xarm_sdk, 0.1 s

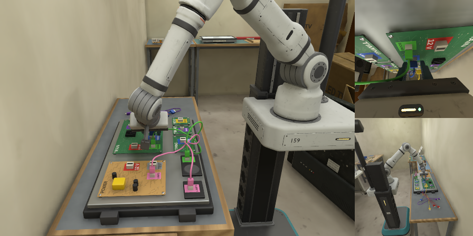R 96 -499 71, -69 2 -72, -1 -100 -1, 34. Base. Camera 873 -448 468, -91 4 -41, 5 100 -1
arm.set_servo_cartesian([95.6, -499.4, 70.7, -178.9, 43.6, 0.3])
arm.set_gripper_position(262)
base.move(0.0, 0.0, 0.0)

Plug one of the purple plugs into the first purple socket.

arm.set_servo_cartesian([103.5, -498.9, 80.9, -178.9, 43.6, 0.3])
arm.set_gripper_position(185)
